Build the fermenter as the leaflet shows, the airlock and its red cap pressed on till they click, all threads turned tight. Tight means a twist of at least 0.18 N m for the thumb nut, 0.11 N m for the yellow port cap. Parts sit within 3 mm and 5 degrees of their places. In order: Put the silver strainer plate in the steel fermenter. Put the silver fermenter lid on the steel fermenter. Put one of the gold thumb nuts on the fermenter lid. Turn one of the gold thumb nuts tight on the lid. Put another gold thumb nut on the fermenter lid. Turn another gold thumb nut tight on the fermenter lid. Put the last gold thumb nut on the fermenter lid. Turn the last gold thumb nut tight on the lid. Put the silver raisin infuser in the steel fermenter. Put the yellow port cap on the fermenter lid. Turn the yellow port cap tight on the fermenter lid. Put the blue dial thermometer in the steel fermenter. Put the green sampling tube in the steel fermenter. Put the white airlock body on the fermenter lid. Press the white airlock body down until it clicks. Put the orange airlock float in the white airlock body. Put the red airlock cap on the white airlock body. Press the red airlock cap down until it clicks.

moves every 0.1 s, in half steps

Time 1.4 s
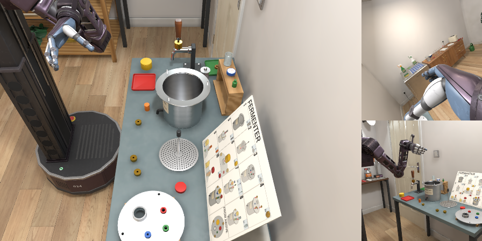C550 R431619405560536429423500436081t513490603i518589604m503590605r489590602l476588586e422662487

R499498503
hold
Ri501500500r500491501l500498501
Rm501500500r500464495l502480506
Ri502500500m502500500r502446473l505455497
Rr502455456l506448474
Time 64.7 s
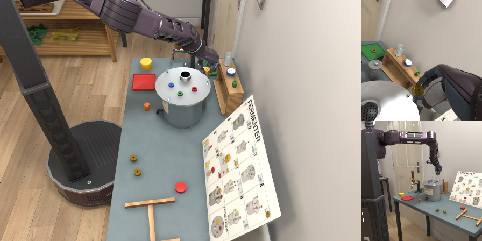C550 R526682466500600500596500528019t512521605i520554606m505552605r492536547l482535543e462598423

R508528498500482500500
R504522500500486500500
Re502512504
R500504500
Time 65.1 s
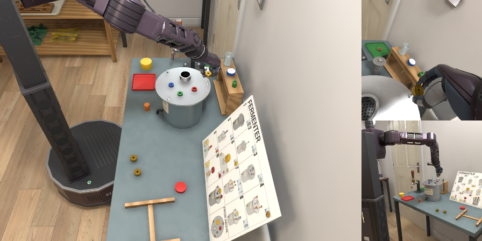C550 R527686466500600500593500536019t512521605i520554606m505552605r492536547l482535543e464600425

hold
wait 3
R496498502
hold
hold
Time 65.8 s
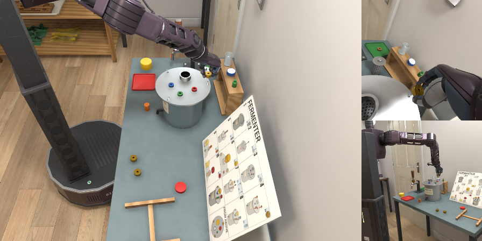C550 R527686466500600500593500536019t512521605i520554606m505552605r492536547l482535543e463601425

hold
R498500501
R498504501
R498508501501498502500
R499510503503498501500
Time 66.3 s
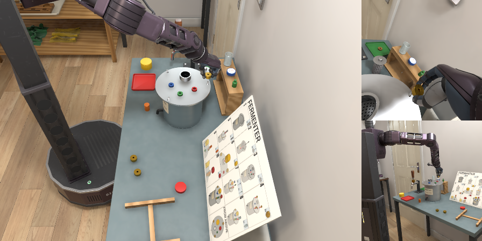C550 R527687466499600501593500536019t512521605i520554606m505552605r492536547l482535543e464601425

R501508502503500501500
R498508501503500501500
R498508501503500501500
R498510501
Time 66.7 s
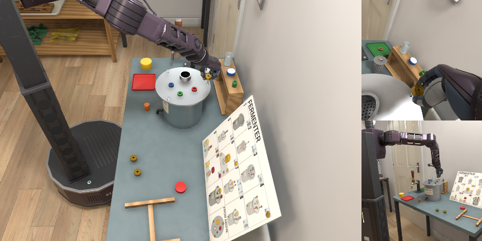C550 R527689466499600503593500536019t512521605i520554606m505552605r492536547l482535543e464602426

R498510501
R496510502
R496508502
R498510501
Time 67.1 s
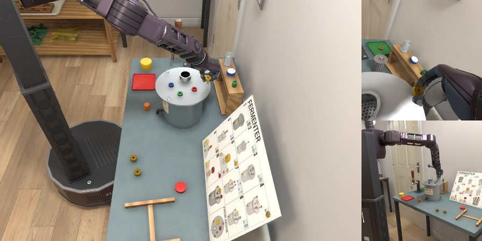C550 R527691466498600503593500536019t512521605i520554606m505552605r492536547l482535543e465603427

R498510501
R498510501
R497508504
R496508502
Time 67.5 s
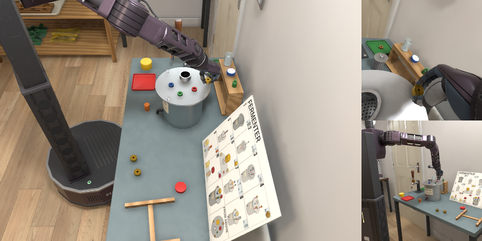C550 R527693466498600503593500536019t512521605i520554606m505552605r492536547l482535543e465604428

R498506501
R498504501
Rt502511498i499492497
hold
hold
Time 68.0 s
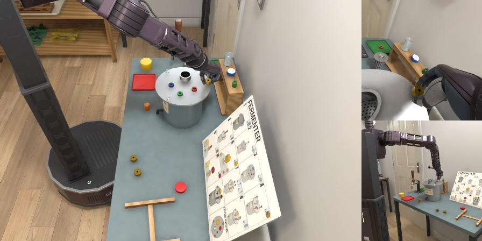C550 R527694466499600503593500536019t512521605i520553605m505551605r492536547l482535543e466605428

R495502503496516500500t502513497
R494502505493536499500
R495500504495568498500t503514496i499492497m500495498
R497500504497594499500t504515496i499490497m500493498
